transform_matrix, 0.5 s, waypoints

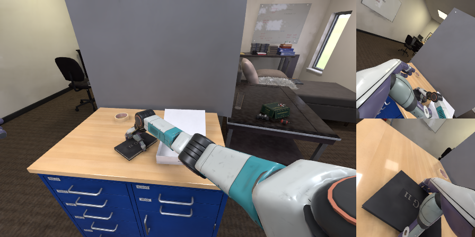R 717 -270 10, -2 -4 -100, 98 21 -3, 93, tips 15 -20 118, 22 116 111, 4 117 116, -12 118 112, -28 108 94. L 500 62 387, 15 -95 -26, -98 -18 9, 93, tips 15 10 122, 21 -103 119, 4 -105 123, -13 -106 119, -28 -101 98. Camera 103 -57 541, 66 -54 -52, -63 -77 0
right matrix: -0.213 0.977 -0.017 0.717 0.976 0.212 -0.039 -0.270 -0.034 -0.025 -0.999 0.010; gripper: 0.093; thumb: 0.015 -0.020 0.118; index: 0.022 0.116 0.111; middle: 0.004 0.117 0.116; ring: -0.012 0.118 0.112; little: -0.028 0.108 0.094
left matrix: 0.129 -0.980 0.150 0.500 -0.246 -0.178 -0.953 0.062 0.961 0.086 -0.264 0.387; gripper: 0.093; thumb: 0.015 0.010 0.122; index: 0.021 -0.103 0.119; middle: 0.004 -0.105 0.123; ring: -0.013 -0.106 0.119; little: -0.028 -0.101 0.098

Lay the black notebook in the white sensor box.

right matrix: -0.211 0.977 0.028 0.717 0.976 0.212 -0.045 -0.270 -0.050 0.018 -0.999 0.053; thumb: 0.014 0.004 0.125; index: 0.021 0.096 0.118; middle: 0.005 0.105 0.119; ring: -0.012 0.110 0.115
left matrix: 0.129 -0.980 0.151 0.500 -0.246 -0.179 -0.952 0.062 0.961 0.085 -0.265 0.387
